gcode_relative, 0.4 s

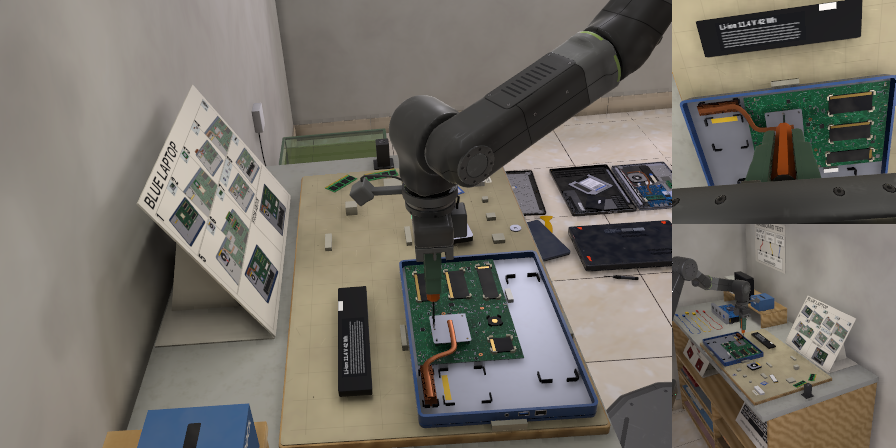R 486 446 133, 0 0 -100, 41 -91 0, 17. Base. Camera 226 1138 724, 42 -72 -55, -89 -44 -10

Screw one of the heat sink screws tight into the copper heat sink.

G91 G1 X-0.9 Y-0.7 Z-3.7 A0.0 B0.0 C0.0 S0.2
